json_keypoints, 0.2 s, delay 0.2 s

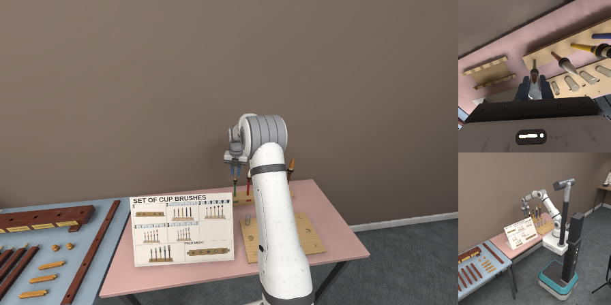R 675 -50 224, -1 1 -100, -38 -92 0, 21. Base. Camera 11 131 819, 81 -18 -56, -22 -98 0
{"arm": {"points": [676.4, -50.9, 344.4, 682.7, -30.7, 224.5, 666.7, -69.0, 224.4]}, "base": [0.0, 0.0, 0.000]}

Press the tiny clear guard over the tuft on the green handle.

{"arm": {"points": [676.0, -50.5, 333.9, 678.4, -40.3, 213.9, 670.7, -58.7, 213.8]}, "base": [-0.2, 0.0, 0.000]}
